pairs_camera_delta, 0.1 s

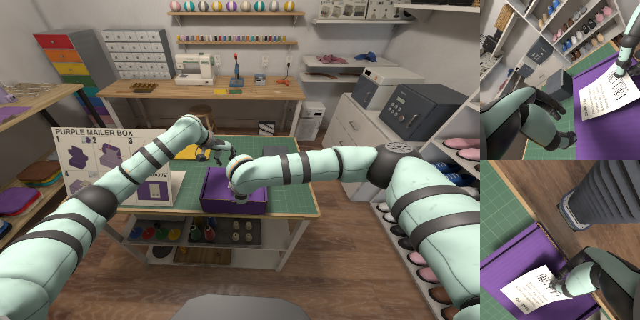R 1 92 584, -10 -20 97, -6 98 20, 0, tips 13 37 104, 14 47 104, 5 37 54. L -54 5 646, 2 69 73, -88 36 -31, 31, tips 12 -18 104, 18 -61 105, 3 -61 105. Base. Head 3 41. Camera 602, 0 -72 -69

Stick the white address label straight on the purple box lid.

R: position x=+1 y=+4 z=+3 rotation rx=-1.2 ry=-0.3 rz=+0.2 thumb thumb_x=+0 thumb_y=+5 thumb_z=-2 index index_x=+0 index_y=-5 index_z=-2 middle middle_x=+0 middle_y=+0 middle_z=+1 | L: position x=+38 y=+19 z=-3 rotation rx=+0.0 ry=+0.1 rz=-0.1 grip=-1 thumb thumb_x=+0 thumb_y=-1 thumb_z=+0 index index_x=+0 index_y=+0 index_z=+0 middle middle_x=+0 middle_y=+0 middle_z=+0 | base forward=+0 left=+0 turn_left=+0.0
